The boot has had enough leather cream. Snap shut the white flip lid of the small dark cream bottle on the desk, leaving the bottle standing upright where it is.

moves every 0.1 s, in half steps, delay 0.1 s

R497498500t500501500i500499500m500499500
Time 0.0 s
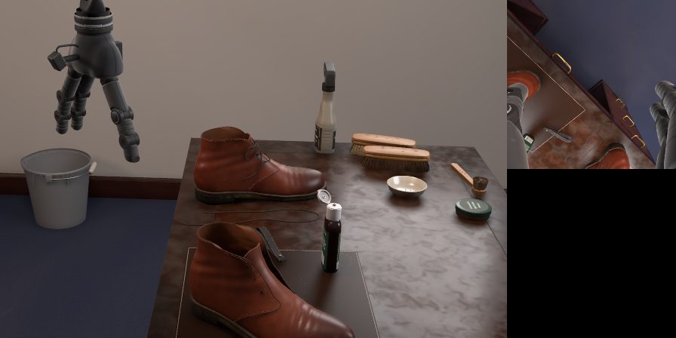C523 R440615561500600500429500571152t500408677i515590678m485590678e442499455

R513498502501502498500t500509500i500491500m500491500
R540498507504504498500t500512500i500488500m500488500
R569500511507504498500t500511500i500489500m500489500
R591502515508504499500t500509499i500490499m500490499e512522497
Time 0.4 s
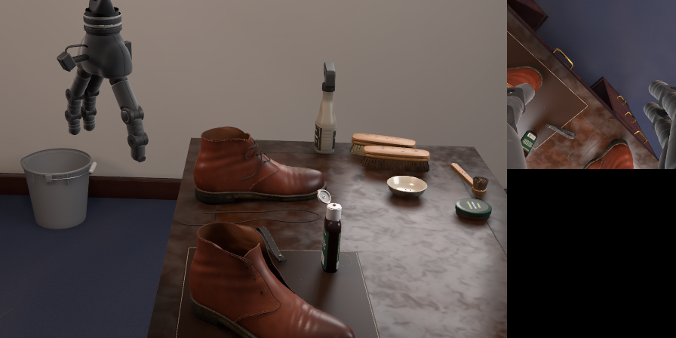C523 R451615563501600503431498572134t500421677i515577679m485577679e444501454

R600504519510506497500t500507500i500489500m500489500e512522501
R603502522509506494500t500506500i500489500m500489500e512524507
R605502520509506494500t500506500i500489500m500489500e513526510
R605504520508506496500t500507500i500489500m500489500e516536512
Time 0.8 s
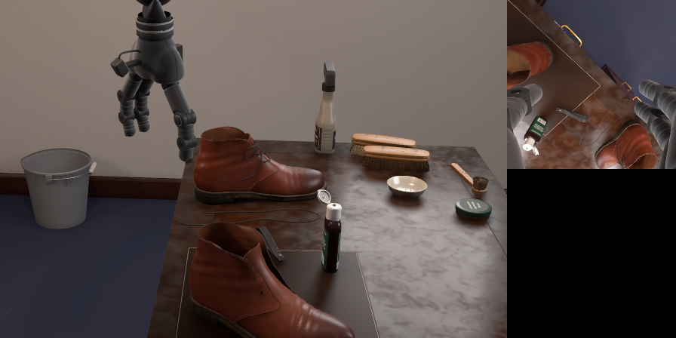C523 R471616567503600508433496575115t500428677i515566678m485566678e446505455

R605506520509506494500t500507500i500489500m500489500e524556511
R603508522509506494500t500508500i500489500m500489500
R603510519511506496500t500508500i500496500m500496500
R603508519511506496500t500509500i500495500m500495500
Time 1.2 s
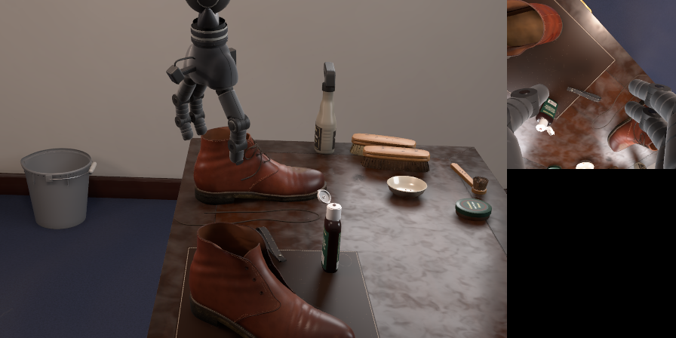C523 R494619572505599514437492577094t500437677i515554678m485554678e449514458

R603510519509506494500t500509500e513552532
R603514522509506494500t500498500i500498500m500498500e513562540
R602520521509506494500t500498500i500497500m500497500
R602522521509506494500t500503500i500499500m500499500
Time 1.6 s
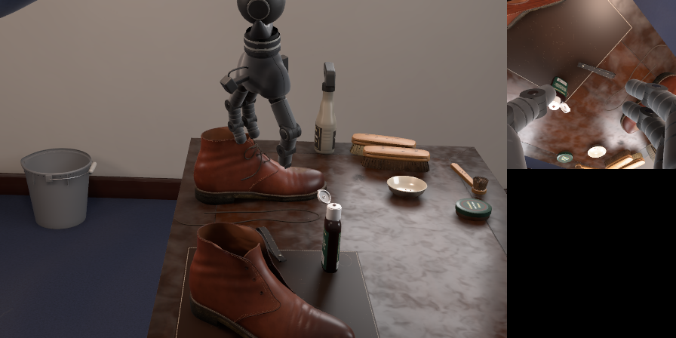C523 R517622576507598520440488579089t500440677i515552678m485552678e451524465

R596524519509506494500t500505500
R586530519509506494500
R569530514509506494500t500500499
R552528511509506494500t500501500i500499500m500499500
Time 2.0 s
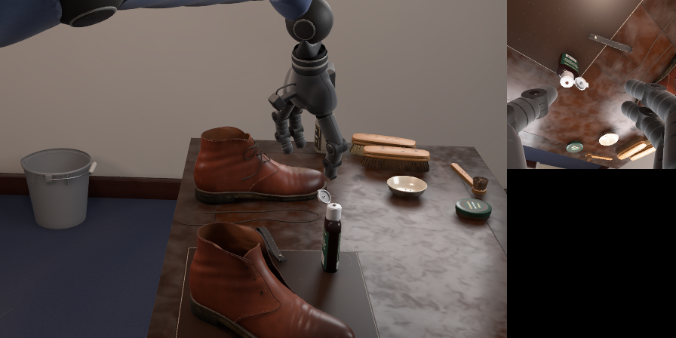C523 R535629580510596525443485580083t500445677i515551678m485551678e451535476

R531518505t500502500i500501500m500501500
Rt500502500i500499500m500499500
Ri500501500m500501500
hold
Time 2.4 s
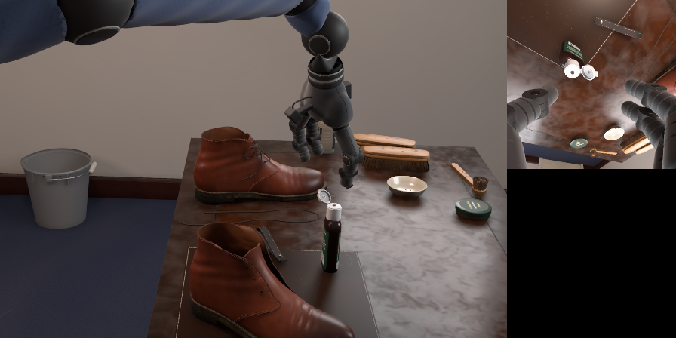C523 R540631581512595527444484581082t500447677i515551678m485551678e451538477

hold
hold
hold
R493494500
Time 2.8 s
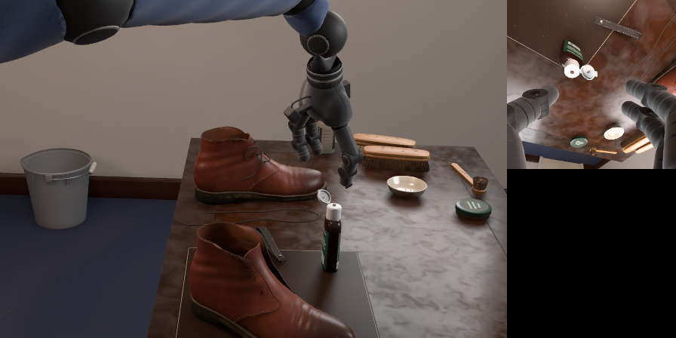C523 R540631581512595528444484581082t500447677i515551678m485551678e451538477

hold
hold
hold
R506512495t500503500i500497500m500497500
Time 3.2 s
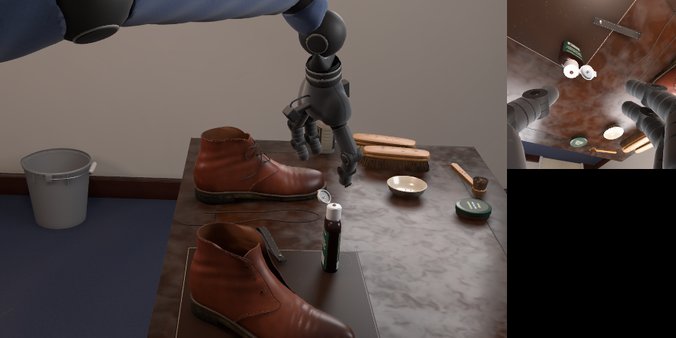C523 R539631581512595528444484581082t500447677i515551678m485551678e451538476

R516528492500502500500t500502500i500498500m500498500
R515542494502504501500t500503500i500498500m500498500
R507542498t500502500i500498500m500498500
R500540497503502502500t500503500i500497500m500497500
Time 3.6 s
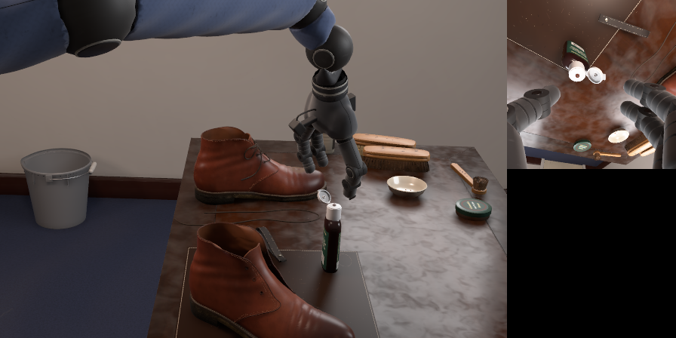C523 R543639580512595528445483582077t500450677i515549678m485549678e452544478

R496534499505502504500i500498500m500498500
R497530498505502504500t500502500i500498500m500498500
R497526498505502504500t500505500i500495500m500495500
R497516498505504504500t500505500
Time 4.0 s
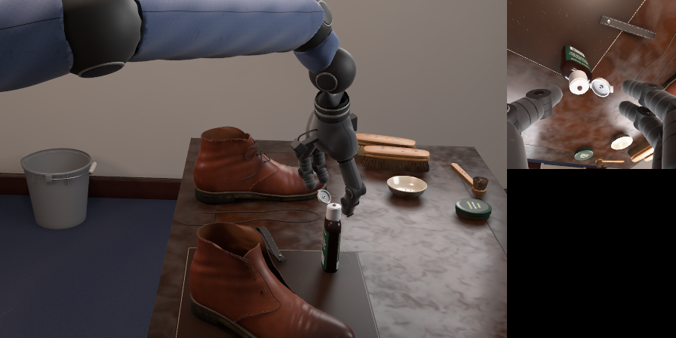C523 R543647580509595531447479582072t500452677i515546678m485546678e454549476

R497508498506504505500t500508500i500491500m500491500
R499502494507504508500t500505500i500495500m500495500
R500496493510504510500t500505500i500495500m500495500e501522506
R503492492515504513500t500505500i500494500m500494500
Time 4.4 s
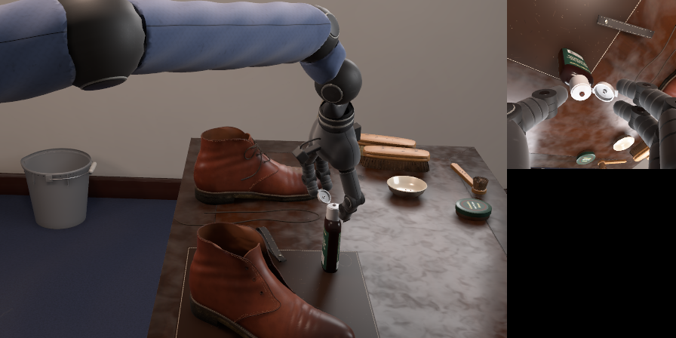C523 R543648579505593535451472582058t500460677i515539678m485539678e455552474

R506490489520504517500t500505500
R505494486520504520500t500505500i500494500m500494500
R503494490522504521500t500506500i500494500m500494500
R504494491522504521500t500506500i500494500m500494500
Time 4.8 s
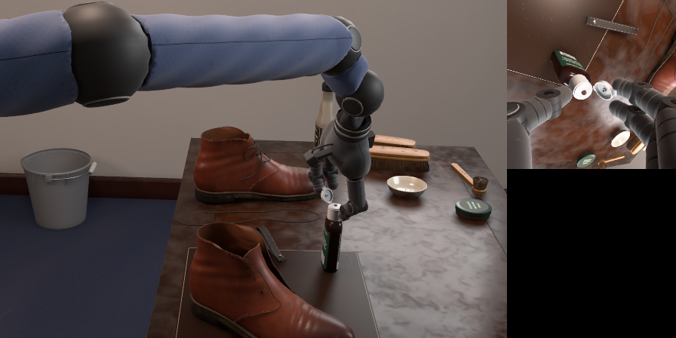C523 R545647578494588548458454578045t500466677i515533679m485533678e457557470

R504496488520506520500t500506500i500494500m500494500
R503496490516506519500t500506500i500494500m500494500e495540516
R504498488514506518500t500503499i500497499m500497499e495540521
R502500491513506517500t500503499i500497499m500497499e493542527
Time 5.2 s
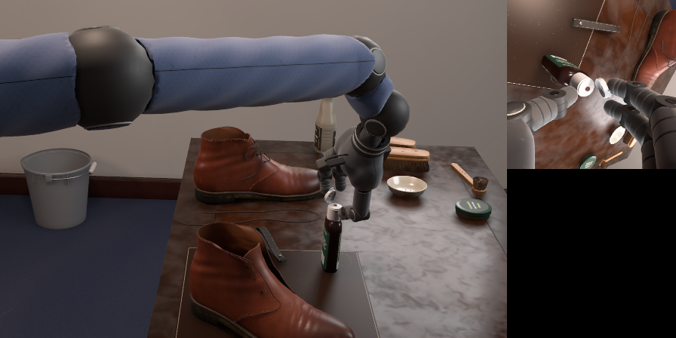C523 R546647576484579558469440573032t500472677i515527678m485526678e458563469

R502500491509508514500t500502499i500497499m500498499e491538528
R499500492506510515500t500502500i500498500e492536531
R498500493503510512500t500504500i500496500m500496500
R496494495492504497500t500503501i500496501
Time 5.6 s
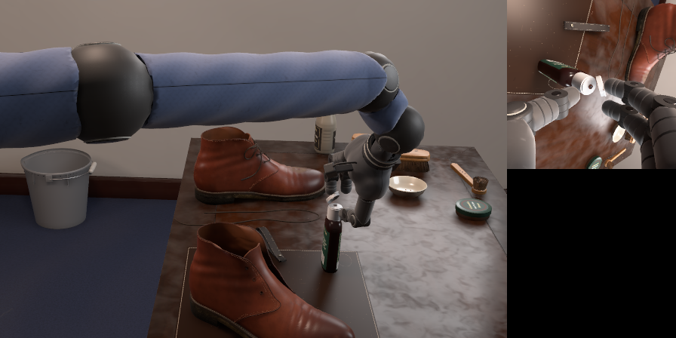C523 R548647575480575563481433572027t500475676i515524678m485524677e457567471

R494484498483498483500t500500501i500499500m500501500
R495476496476496475500t500501500i500499500m500499500
R496476492473496475500t500502499i500499499
R498476493473496475500t500501499
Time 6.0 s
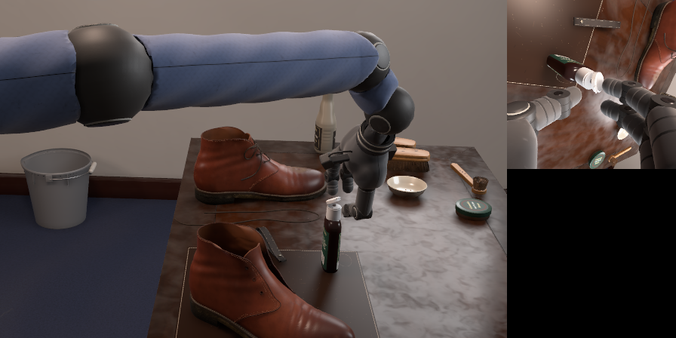C523 R548644574490585552470448580023t500477676i515522678m485522678e457558471

R499480492473496475500t500498500i500502500m500502500
R500484490475496474500t500496501i500504501m500504501
R499486492475496477500t500496501
R498490496484498485500
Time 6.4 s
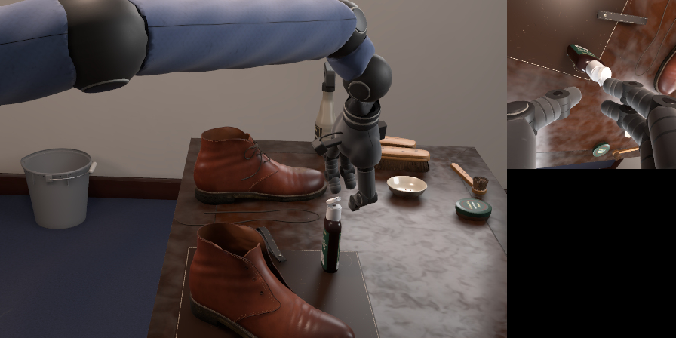C523 R550641572505593536460469586028t500474677i515525678m485525678e455549472

R496494499i500501500m500501500
hold
hold
R496496499
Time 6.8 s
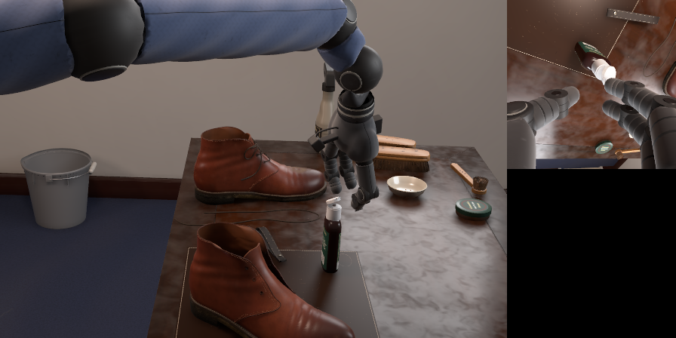C523 R550641572507594533459473587030t500473677i515525678m485526678e455548474

hold
R496500499
R498508496
R500514493
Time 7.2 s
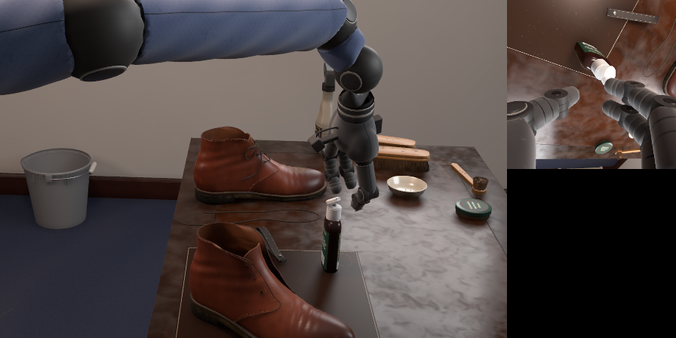C523 R550642572507594533459473587030t500473677i515525678m485526678e454549474

R500516493
R496516495
R495516496
R495516496
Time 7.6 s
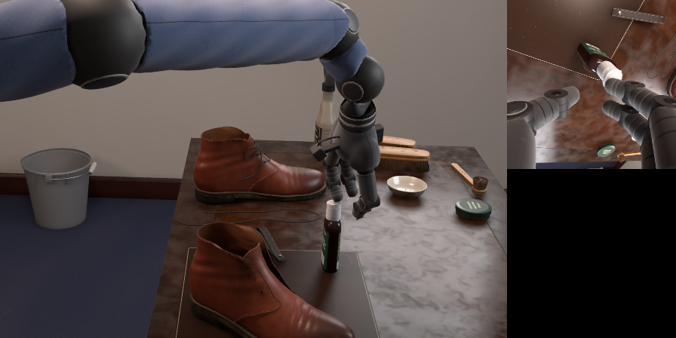C523 R551645571507594533460472587030t500473677i515526678m485526678e455551474

R496522499
R497528500
R497532500i500498501
R496532499
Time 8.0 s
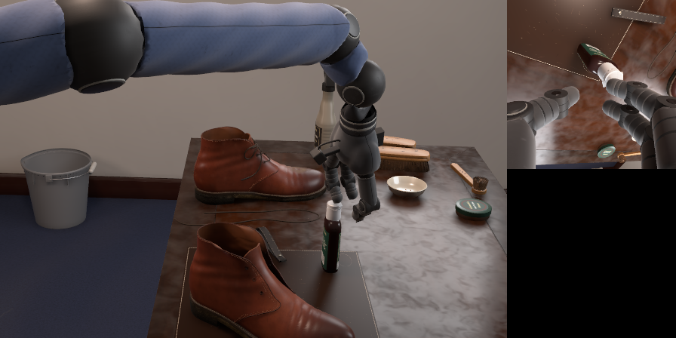C523 R551646571506594534460471587031t500473677i515527676m485526678e455553474

Ri500497502
Ri500497503
Ri500496503
Ri500495504
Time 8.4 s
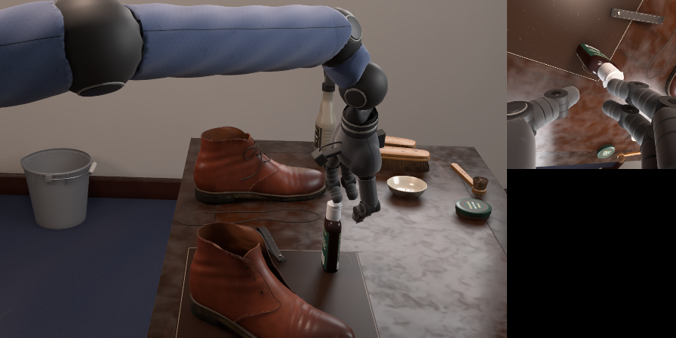C523 R551646570505593535460470587031t500473677i515528676m485526678e455554475

R494526501
R494518501i500495504
R494512501i500494503
R494506501
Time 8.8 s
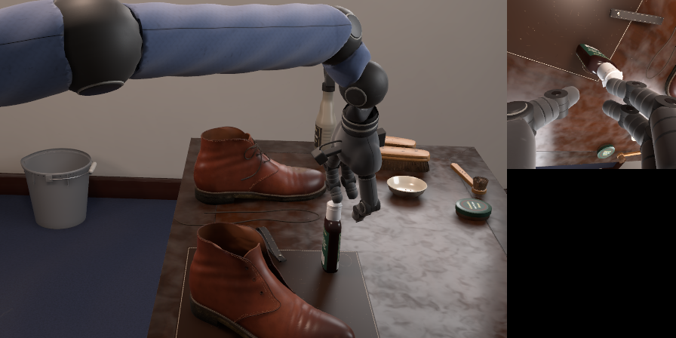C523 R551646570505594535460470587031t500473677i515527679m485526678e455553475

R494500501
R494492501
R494478501t500493500i500504500m500507500
R494462498t500484500i500513499m500515500
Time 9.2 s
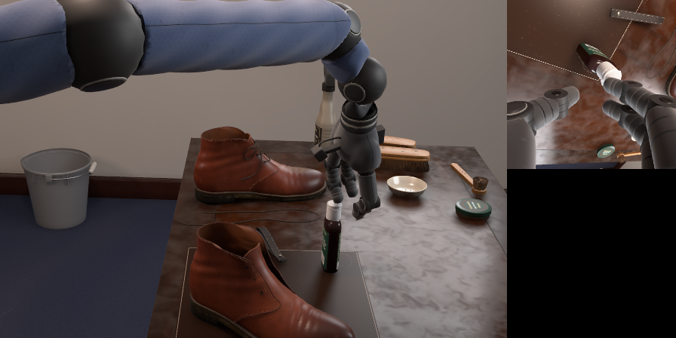C523 R551644571506594533460472587031t500472677i515524680m485527678e455551474

R488442496t500477500i500523499m500523500
R482430491t500474500i500530498m500526500
R480426487t500473500i500531499m500528500
R476432485t500471499i500531498m500528499
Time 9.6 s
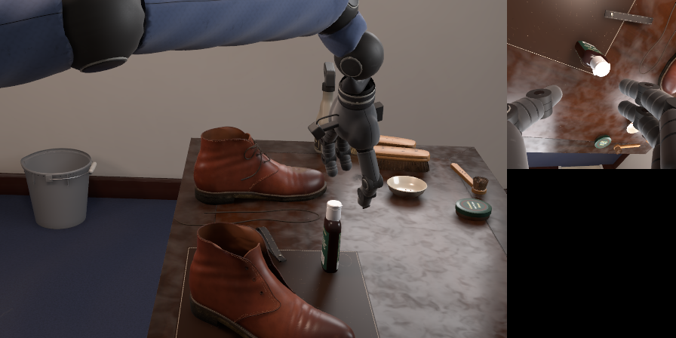C523 R549631569508594533460473587089t500443677i515554679m485555679e455542469

R477440488t500473499i500528499m500523499
R478452489t500474499i500526499m500523500
R482468494t500485501i500514501
R489484494t500494501i500509500
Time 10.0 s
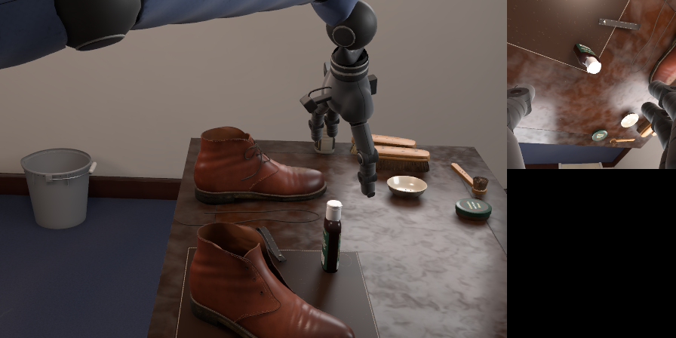C523 R545621567508594533460473587152t500410677i515587679m485586679e455536463

Rt500496500i500504500m500506500
Rt500497499
Rt500498499
hold
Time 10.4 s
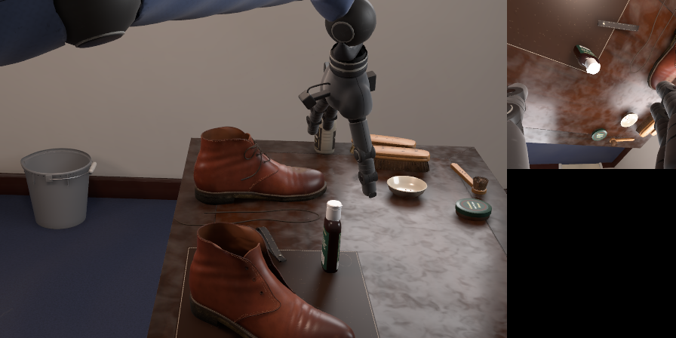C523 R545621567507594533460473587152t500408677i515591678m485591678e455536463

hold
hold
hold
hold
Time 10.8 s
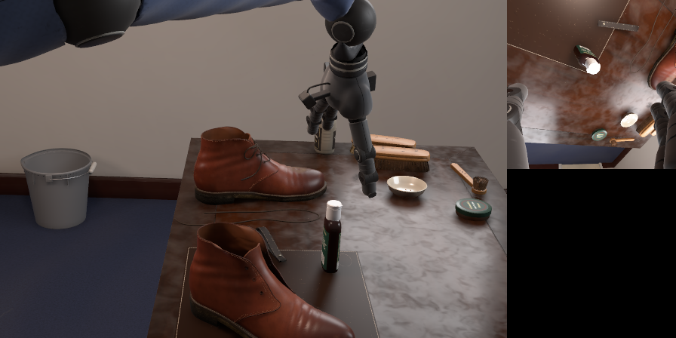C523 R545621567507594533460473587152t500408677i515591678m485591678e455536463

hold
hold
hold
hold
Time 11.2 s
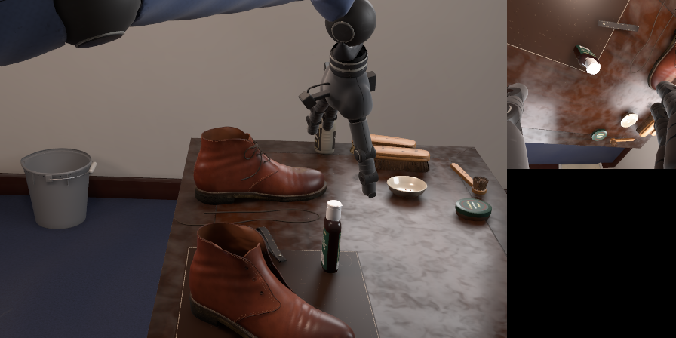C523 R545621567507594533460473587152t500408677i515591678m485591678e455536463

done
